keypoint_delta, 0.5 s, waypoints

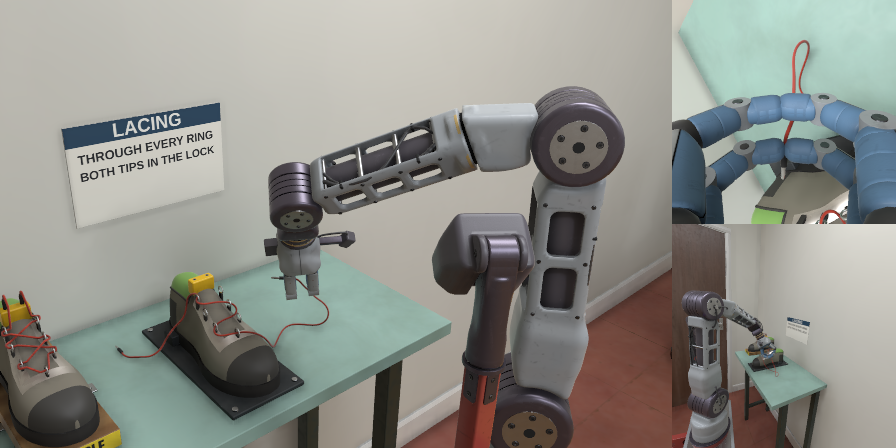R -49 565 1009, 0 83 55, 14 55 -82, 0, tips 18 -6 130, 18 3 131, -18 7 130, -18 -7 130. Base. Camera 697, 1 41 91, 100 -2 0

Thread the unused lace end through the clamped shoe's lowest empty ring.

R456512471507497506527492513t500514490i500477482m500479485r500521485 B500500500
